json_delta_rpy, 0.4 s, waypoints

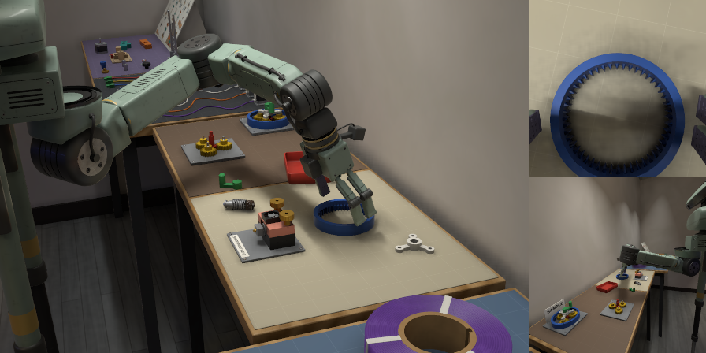R 704 -139 32, 33 7 -94, 21 -98 0, 120. Base. Camera 248 -1211 592, 25 89 -39, 96 -29 -4

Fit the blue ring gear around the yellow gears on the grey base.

{"arm": {"position": {"x": 0.5, "y": 0.0, "z": -20.4}, "rotation": {"roll": 0.0, "pitch": -0.1, "yaw": -0.1}}, "base": {"forward": -0.2, "left": -0.1, "turn_left": 0.0}}
